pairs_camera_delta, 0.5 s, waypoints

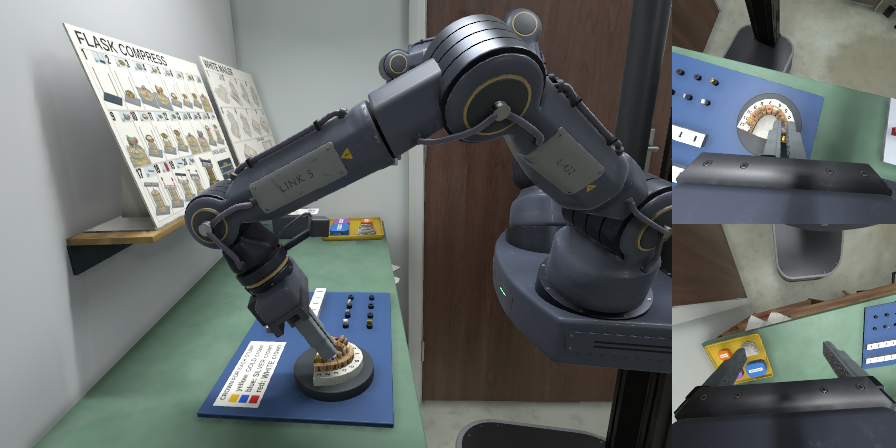R 155 -173 990, 5 96 27, -23 27 -93, 110. L -14 165 515, 54 80 27, 9 27 -96, 7. Camera 368, -5 -96 -27

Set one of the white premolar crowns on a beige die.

R: position x=+0 y=+0 z=+0 | L: position x=+1 y=+5 z=+2 rotation rx=+0.0 ry=-0.5 rz=-0.2 grip=-7
